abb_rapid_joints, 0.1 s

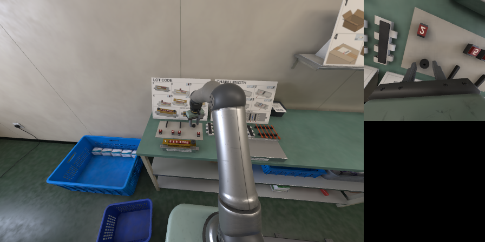R joints -11 42 2 86 -2 52 -12, 614 127 33, 0 0 -100, -43 90 0, 41. Torso joints 457. Camera 14 158 652, 71 7 -70, 9 -100 0
MoveAbsJ [-11.2,41.6,2.0,86.1,-1.9,52.4,-11.8], vmax, fine, tool0;
g_MoveTo 41.4;
Set_torso [457.4];

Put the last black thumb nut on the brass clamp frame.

MoveAbsJ [-11.2,42.4,2.0,86.3,-2.0,51.3,-11.8], vmax, fine, tool0;
